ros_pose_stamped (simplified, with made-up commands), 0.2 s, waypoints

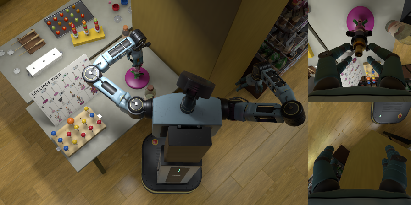R 276 -385 242, 0 0 -100, 0 100 0, 112, tips 19 -66 131, 19 66 131, -19 66 131, -19 -66 131. L 426 265 252, -5 13 -99, -86 -51 -2, 38, tips 19 27 131, 19 -27 131, -19 -26 131, -19 26 131. Base. Camera -493 187 1897, 37 -2 -93, 1 -100 3
right_pose: {position: {x: 0.2762, y: -0.3854, z: 0.2423}, orientation: {x: 0.000, y: -1.000, z: -0.001, w: 0.001}}
right_gripper: {position: 0.1117}
right_thumb: {thumb_x: 0.0186, thumb_y: -0.0658, thumb_z: 0.1312}
right_index: {index_x: 0.0186, index_y: 0.0657, index_z: 0.1312}
right_middle: {middle_x: -0.0186, middle_y: 0.0657, middle_z: 0.1312}
right_ring: {ring_x: -0.0186, ring_y: -0.0657, ring_z: 0.1312}
left_pose: {position: {x: 0.4263, y: 0.2651, z: 0.2516}, orientation: {x: -0.867, y: 0.494, z: 0.055, w: 0.043}}
left_gripper: {position: 0.0385}
left_thumb: {thumb_x: 0.0187, thumb_y: 0.0272, thumb_z: 0.1310}
left_index: {index_x: 0.0186, index_y: -0.0275, index_z: 0.1312}
left_middle: {middle_x: -0.0186, middle_y: -0.0261, middle_z: 0.1311}
left_ring: {ring_x: -0.0186, ring_y: 0.0260, ring_z: 0.1310}
base: {forward: 0.0000, left: 0.0000, turn_left: 0.000}

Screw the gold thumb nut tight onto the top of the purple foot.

right_pose: {position: {x: 0.2762, y: -0.3852, z: 0.2425}, orientation: {x: 0.000, y: -1.000, z: -0.001, w: 0.001}}
left_pose: {position: {x: 0.4194, y: 0.2572, z: 0.2522}, orientation: {x: -0.979, y: 0.189, z: 0.066, w: 0.023}}
left_thumb: {thumb_x: 0.0187, thumb_y: 0.0271, thumb_z: 0.1311}
left_index: {index_x: 0.0186, index_y: -0.0273, index_z: 0.1312}
left_middle: {middle_x: -0.0186, middle_y: -0.0269, middle_z: 0.1314}
left_ring: {ring_x: -0.0186, ring_y: 0.0267, ring_z: 0.1304}
